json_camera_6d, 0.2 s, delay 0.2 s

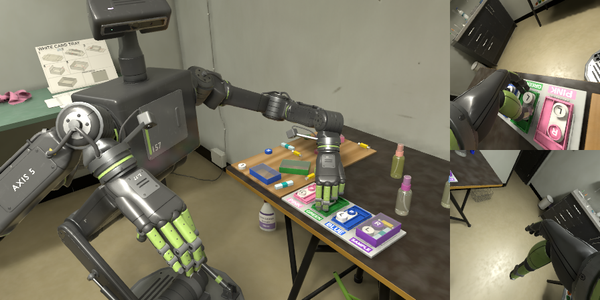R -88 152 552, 8 89 44, 84 17 -51, 96, tips 15 -12 123, 21 106 124, 4 106 125, -13 107 122, -28 104 102. L 272 143 989, 8 89 45, 20 -45 87, 36, tips 14 -21 124, 24 -71 125, 7 -71 125, -10 -40 66, -22 -39 59. Base. Camera 620, -8 -89 -44
{"right": {"position": [-0.088, 0.152, 0.552], "rotation": [0.529, -0.416, 0.740, 0.845, 0.174, -0.506], "gripper": 0.096, "thumb": [0.015, -0.012, 0.123], "index": [0.021, 0.106, 0.124], "middle": [0.004, 0.106, 0.125], "ring": [-0.013, 0.107, 0.122], "little": [-0.028, 0.104, 0.102]}, "left": {"position": [0.272, 0.143, 0.989], "rotation": [-0.977, -0.017, 0.213, 0.197, -0.453, 0.869], "gripper": 0.036, "thumb": [0.014, -0.021, 0.124], "index": [0.024, -0.071, 0.125], "middle": [0.007, -0.071, 0.125], "ring": [-0.010, -0.040, 0.066], "little": [-0.022, -0.039, 0.059]}, "base": [0.000, 0.000, 0.000]}

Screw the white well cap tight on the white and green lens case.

{"right": {"position": [-0.088, 0.151, 0.552], "rotation": [0.529, -0.415, 0.740, 0.845, 0.173, -0.507], "gripper": 0.096, "thumb": [0.015, -0.012, 0.123], "index": [0.021, 0.106, 0.124], "middle": [0.004, 0.106, 0.125], "ring": [-0.013, 0.107, 0.122], "little": [-0.028, 0.104, 0.102]}, "left": {"position": [0.271, 0.142, 0.990], "rotation": [-0.856, 0.291, -0.426, -0.510, -0.345, 0.788], "gripper": 0.034, "thumb": [0.015, -0.023, 0.125], "index": [0.024, -0.072, 0.125], "middle": [0.007, -0.071, 0.125], "ring": [-0.010, -0.040, 0.065], "little": [-0.021, -0.039, 0.058]}, "base": [0.000, 0.000, 0.000]}
